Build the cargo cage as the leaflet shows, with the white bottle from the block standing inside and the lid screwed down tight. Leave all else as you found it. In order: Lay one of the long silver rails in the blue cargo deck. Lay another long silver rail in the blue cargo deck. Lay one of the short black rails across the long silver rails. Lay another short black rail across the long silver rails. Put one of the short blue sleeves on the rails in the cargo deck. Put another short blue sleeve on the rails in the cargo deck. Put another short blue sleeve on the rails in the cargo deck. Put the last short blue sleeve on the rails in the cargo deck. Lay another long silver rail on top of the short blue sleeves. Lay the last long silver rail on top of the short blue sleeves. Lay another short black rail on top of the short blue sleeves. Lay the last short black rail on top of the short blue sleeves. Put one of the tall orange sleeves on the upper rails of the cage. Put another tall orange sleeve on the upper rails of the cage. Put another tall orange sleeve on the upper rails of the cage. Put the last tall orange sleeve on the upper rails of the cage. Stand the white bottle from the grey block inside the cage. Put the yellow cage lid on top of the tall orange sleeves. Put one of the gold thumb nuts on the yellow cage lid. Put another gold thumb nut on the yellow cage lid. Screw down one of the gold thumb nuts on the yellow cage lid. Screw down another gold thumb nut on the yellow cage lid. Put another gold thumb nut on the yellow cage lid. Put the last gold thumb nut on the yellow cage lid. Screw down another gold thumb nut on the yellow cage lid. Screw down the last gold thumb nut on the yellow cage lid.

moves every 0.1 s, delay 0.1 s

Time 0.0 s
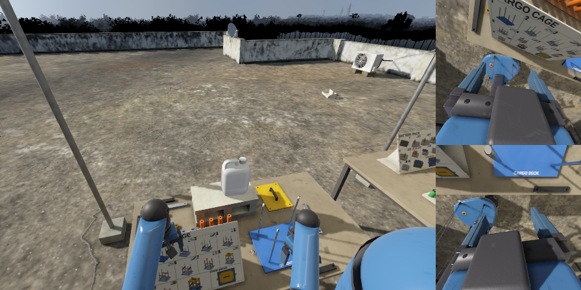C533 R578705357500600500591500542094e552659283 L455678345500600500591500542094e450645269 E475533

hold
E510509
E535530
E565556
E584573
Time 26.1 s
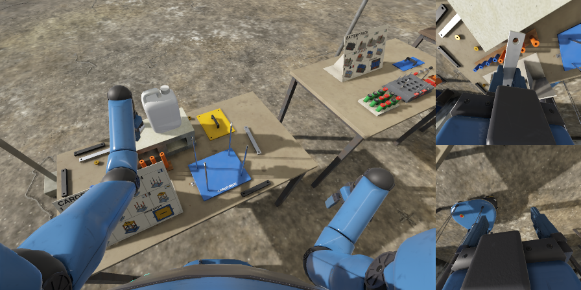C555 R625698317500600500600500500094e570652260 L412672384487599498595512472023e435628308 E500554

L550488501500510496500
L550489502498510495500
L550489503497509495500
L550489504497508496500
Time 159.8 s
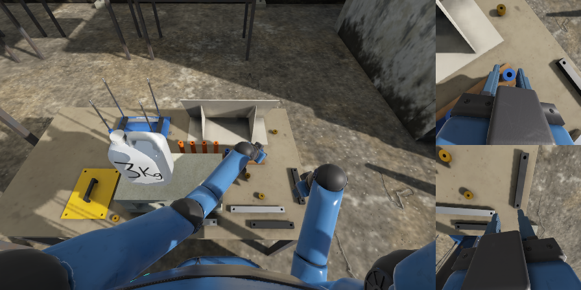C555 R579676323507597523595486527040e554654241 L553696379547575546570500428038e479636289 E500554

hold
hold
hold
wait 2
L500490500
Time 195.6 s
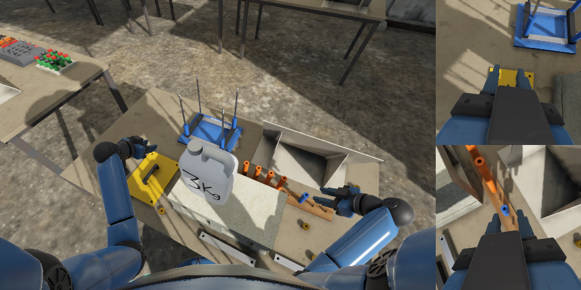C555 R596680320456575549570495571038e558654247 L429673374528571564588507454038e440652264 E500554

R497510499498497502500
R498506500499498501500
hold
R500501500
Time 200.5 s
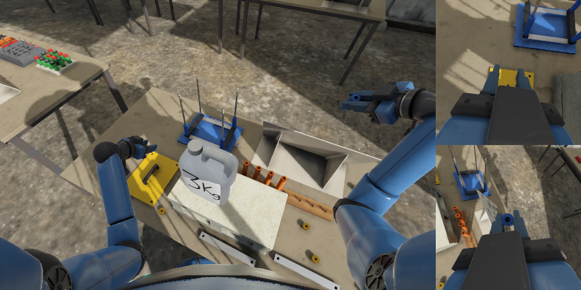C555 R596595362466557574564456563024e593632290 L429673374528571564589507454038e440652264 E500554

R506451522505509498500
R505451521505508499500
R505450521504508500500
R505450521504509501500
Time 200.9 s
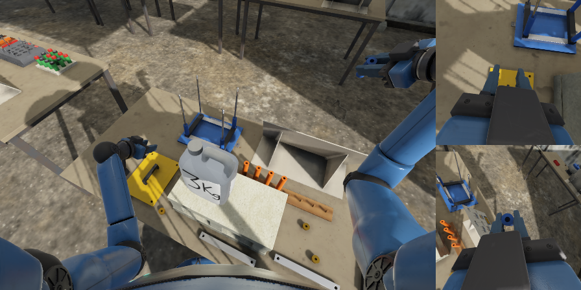C555 R599573372477553582569450552024e598618304 L429673374528571564589507454038e440652264 E500554

R505449520503509502500
R504450519503508503500
R505450519502508503500
R507451518501508504500
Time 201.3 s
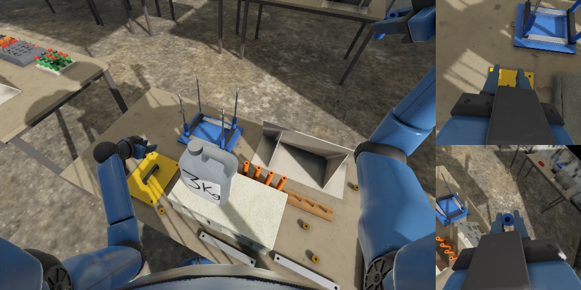C555 R601551381486549586577450541024e600600315 L429673374528571564589507454038e440652264 E500554

R508455516500508505500
R508460515500508505500
R507468512501507504500
R506476509501505503500
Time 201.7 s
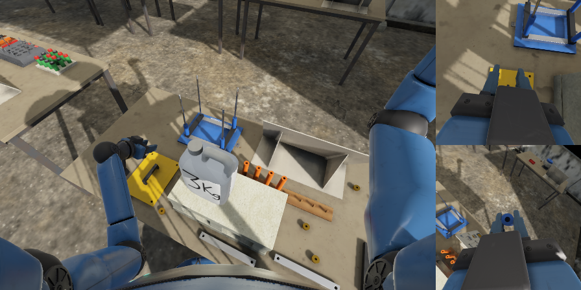C555 R604531388493548587584456531024e600581322 L429673374528571564589507454038e440652264 E500554

R504486505
hold
R500500499501500500500
hold
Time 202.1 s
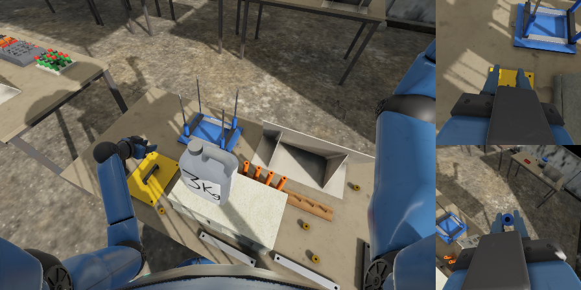C555 R606525391496547588587458527024e599574324 L429673374528571564589507454038e440652264 E500554

hold
hold
B502503500
B504510500
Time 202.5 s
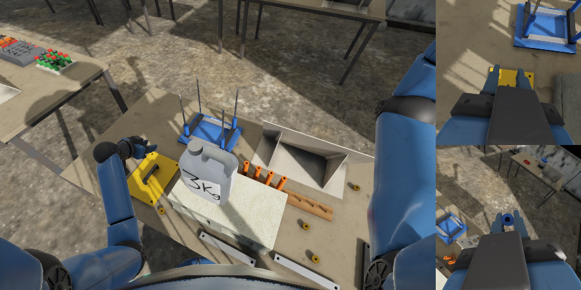C555 R606525391496547588587458527024e599575323 L429673374528571564588507454038e440652264 E500554

B507518500
B510525500
B513531500
B515537500
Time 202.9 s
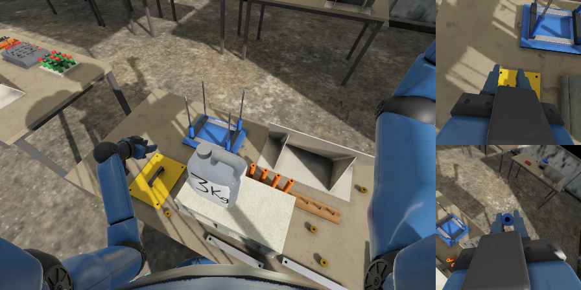C555 R606525391495547588587458527024e601575323 L429672374528571564589507454038e441652264 E500554

B518543500
B520548500
B522552500
B523556501
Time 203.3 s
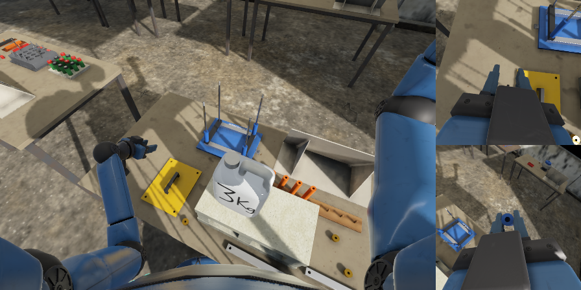C555 R605525391495547588587458527024e602575322 L429672374528571564588507454038e442652263 E500554

B524560501
B525562500
B527564500
B527565500
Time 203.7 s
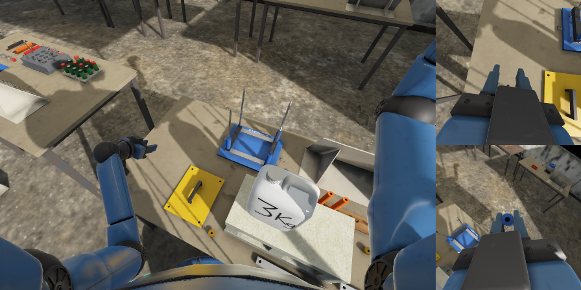C555 R606525391496547588587458527024e603575322 L429673374528571564589507454038e444652263 E500554

R500500501 B527565500
B526564501
B526562501
B525560500
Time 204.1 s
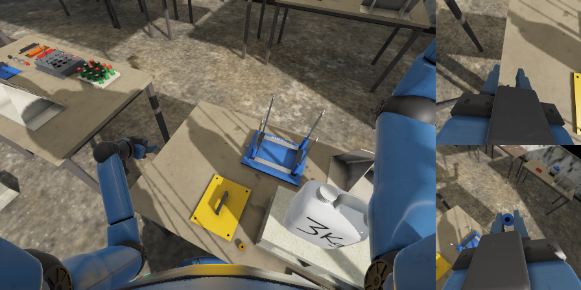C555 R605525391496547588587458527024e603575322 L429673374528571564589507454038e444652263 E500554

B524558500
B522554500
B520549500
B518544500
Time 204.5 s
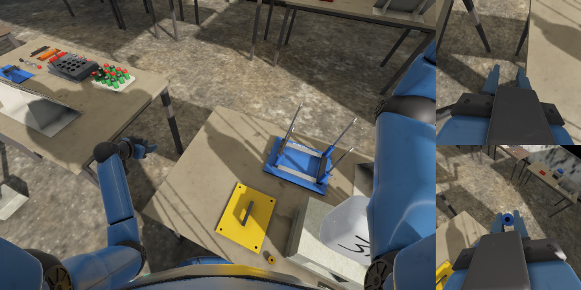C555 R606525391496547588587458527024e603575322 L430673374528571564589507454038e443652263 E500554

B516538501
B514532501
B511526500
B508520500
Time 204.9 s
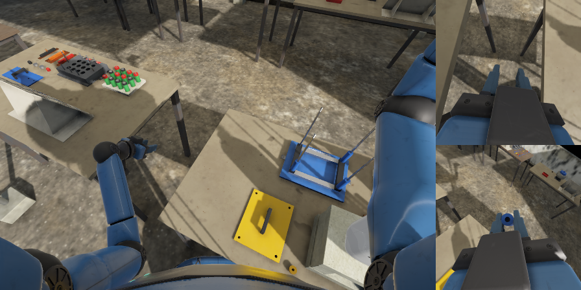C555 R606525391496547588587458527024e601575323 L430673374528571564588507454038e442652263 E500554

B505512500
B502505500
hold
hold
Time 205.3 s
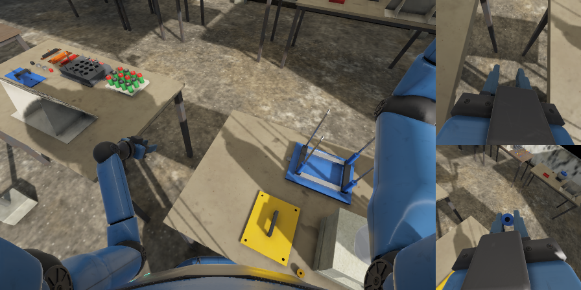C555 R606525391496547588587458527024e600575323 L430673374528571564588507454038e441652264 E500554

hold
hold
hold
R500509502499500501500
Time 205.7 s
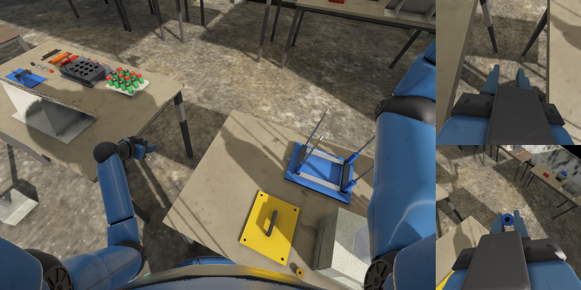C555 R606525391495547588587458527024e599575323 L429673374528571564589507454038e440652264 E500554

R504520504497500502500
R506527506496500503500
R506532507496500503500
R505538508495500503500
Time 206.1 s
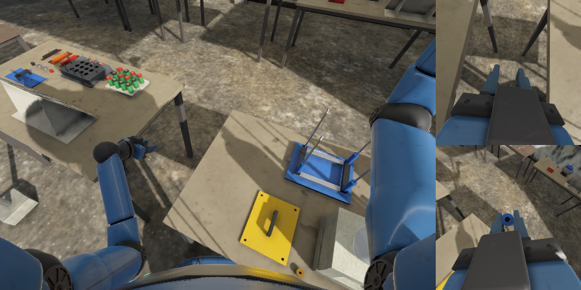C555 R607534393494551586588462529024e599580323 L429673374528571564588507454038e440652264 E500554

R504542508495500504500
R504546506494501505500
R504549505494501505500
R504550504494500504500
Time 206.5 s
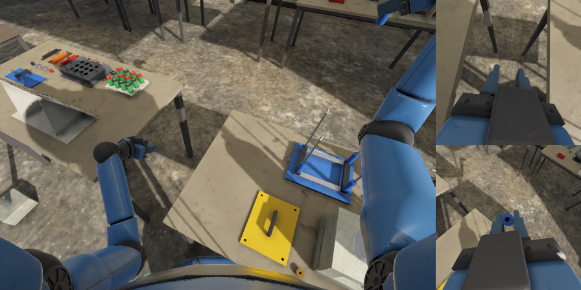C555 R609554396491557582590471531024e598591320 L429673374528571564589507454038e440652264 E500554

R503551502493500504500
R501551500493501505500
R500551499493501505500
R500550497494501505500
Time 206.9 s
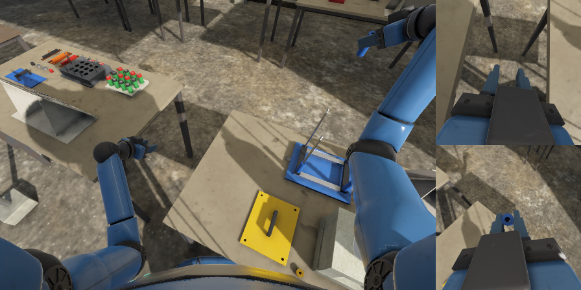C555 R610577397487564576592480533024e596604315 L429673374528571564588507454038e440652264 E500554

R499550496494500505500
R498549494494500504500
R497546493494501504500
R497541493494501504500
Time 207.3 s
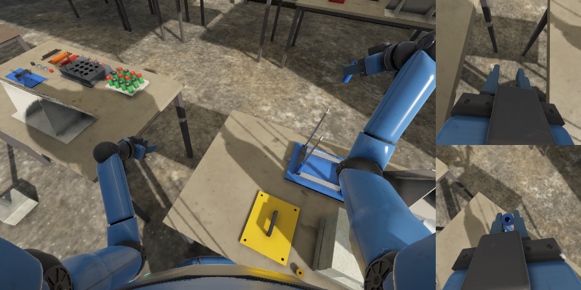C555 R609599395483570569594490533024e593615309 L429673374528571564588507454038e440652264 E500554

R497536493495500504500
R497531493496500503500
R497526494496501502500
R497519495497501502500
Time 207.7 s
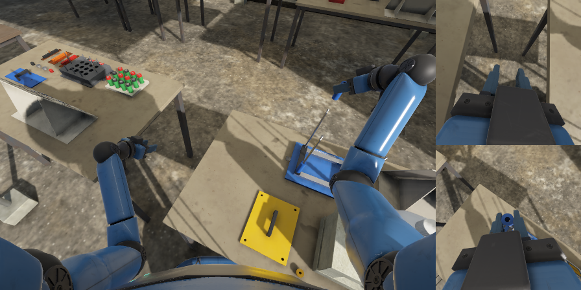C555 R608614392480574564594497533024e590623304 L429673374528571564588507454038e440652264 E500554

R497514496
R499510497499500501500
R499505498
hold
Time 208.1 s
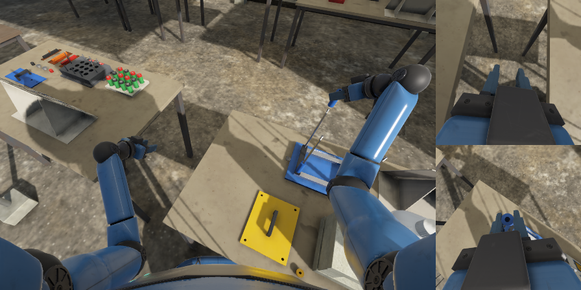C555 R607620391478575563595500533024e588627301 L429673374528571564589507454038e440652264 E500554

R500500500
R500500500
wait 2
R500503499499500500500
R500505499499500499500
R499504500499500499500
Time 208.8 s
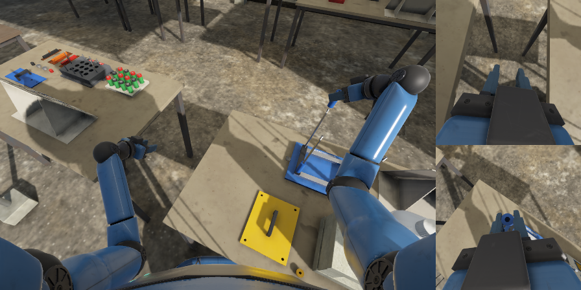C555 R607621391478575562595500533024e588627301 L429673374528571564589507454038e440652264 E500554

R499502500
R500502500
hold
R500502499
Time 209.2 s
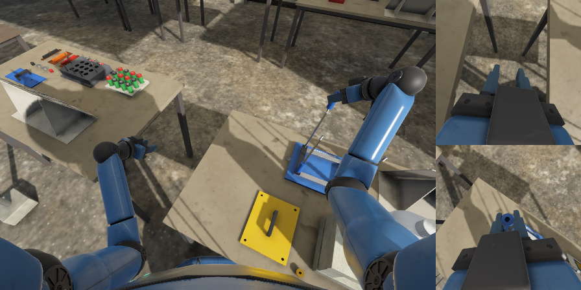C555 R607622391479576561595500533024e588627301 L429673374528571564589507454038e440652264 E500554

R500503499
R500504500
R500504500
R500504500
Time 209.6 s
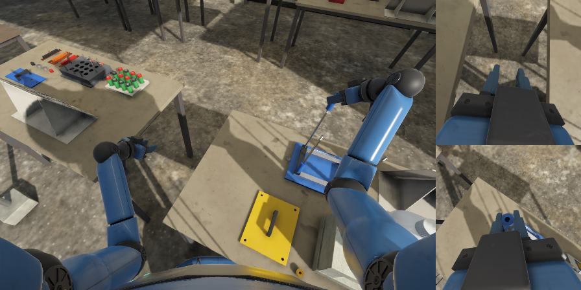C555 R607624391479576561595500533024e587628300 L429673374528571564588507454038e440652264 E500554

R500503500
R500502500
hold
hold
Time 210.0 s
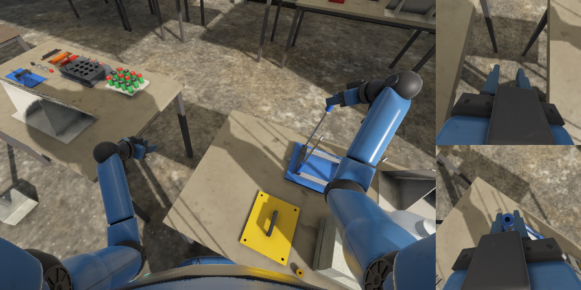C555 R607626391479576561595500533024e587629300 L429673374528571564589507454038e440652264 E500554

hold
R500506499
R500513499
R500521500
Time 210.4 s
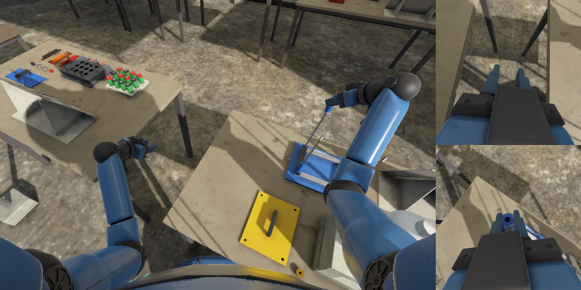C555 R607628391479576561595500533024e587629299 L429673374528571564589507454038e440652264 E500554

R501527500
R500535500
R500540499
R500543499
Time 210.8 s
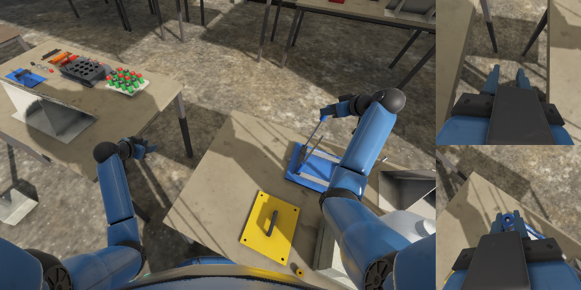C555 R607641391479576561594500533024e584633295 L429673374528571564589507454038e440652264 E500554

R500543500
R500543500
R500543499
R500543499
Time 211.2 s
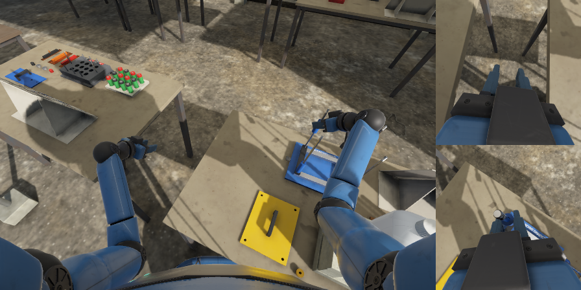C555 R607660391479576561594500533024e581638289 L429673374528571564589507454038e440652264 E500554

R500542500
R500539500
R500535499
R500528499
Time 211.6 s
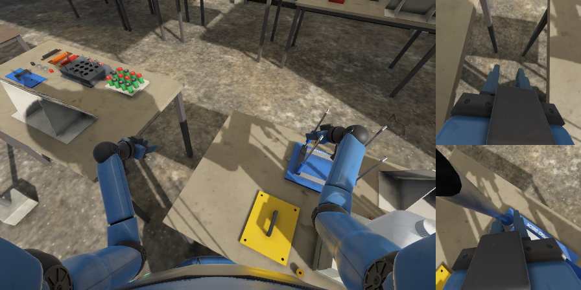C555 R607679391479576561594500533024e579641286 L429673374528571564589507454038e440652264 E500554

R500522500
R500514500
R500507500
R500503499
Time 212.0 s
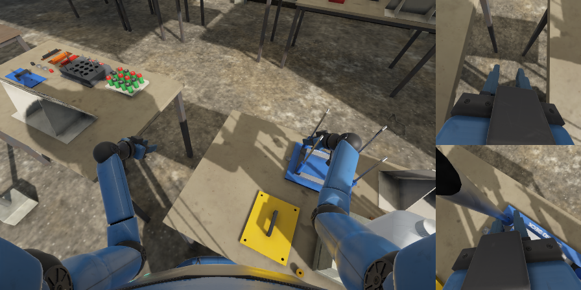C555 R607687391479576561595500533024e579641286 L429673374528571564589507454038e440652264 E500554

hold
hold
hold
R500501500499500500515
R500501500499500500514
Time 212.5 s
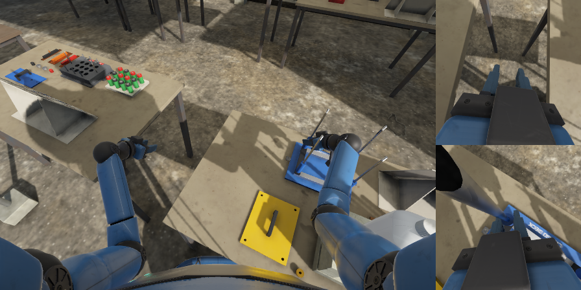C555 R607688391479576562595500533024e579641286 L429673374528571564589507454038e440652264 E500554

hold
hold
hold
hold
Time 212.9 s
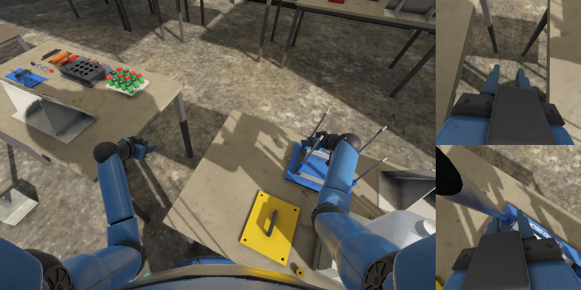C555 R607688391479576561595500533038e579641286 L429673374528571564589507454038e440652264 E500554

R500497499
R502490494
R504482490
R505472488500499499500
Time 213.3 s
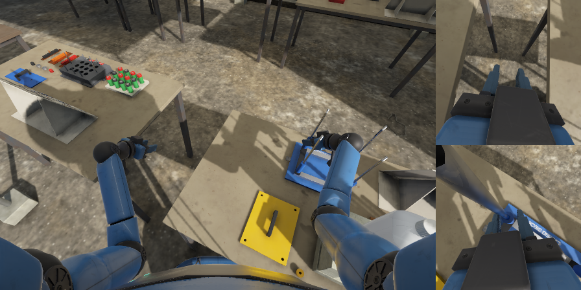C555 R608685389479576561595500533038e579641285 L429673374528571564589507454038e440652264 E500554

R504463490501498499500
R501454500504496498500
R498449511507493496508
R495448517508491494500
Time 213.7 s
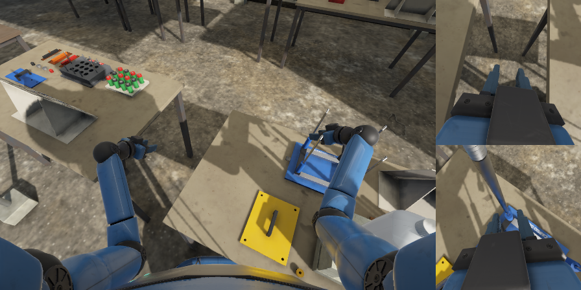C555 R609668387479575563593495537038e579642284 L429673374528571564588507454038e440652265 E500554

R494449518509491493500
R493448518510490492500
R492447516510490492500
R492447513509490492500
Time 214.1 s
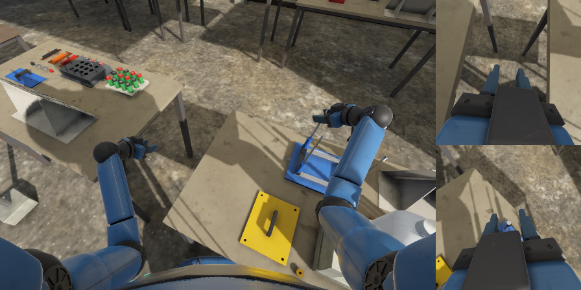C555 R606648394477569569586481547046e582638290 L429673374528571564589507454038e440652264 E500554

R492447511509490491500
R494446509510490490500
R496446506509490489500
R500446503508490488500
